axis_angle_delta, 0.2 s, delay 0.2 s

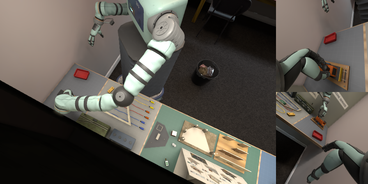R 283 -182 123, 0 0 -100, 90 43 0, 81, tips 13 -10 103, 18 89 104, 3 90 105. L 548 153 86, 0 0 -100, -7 100 0, 19, tips 13 -19 104, 18 -52 105, 4 -50 106. Base. Camera 370 576 932, -21 -34 -92, -91 41 6

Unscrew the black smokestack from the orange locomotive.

right position: -0.1 0.1 0.0; rotation: -0.61 -0.79 -0.06 0.1
left position: 0.1 0.1 0.0; rotation: 0.00 0.01 1.00 39.9; gripper: 0.0; thumb: 0.1 -1.8 -0.4; index: -0.1 1.2 -0.3; middle: 0.0 0.5 -0.3
base: 0.0 0.0 0.0
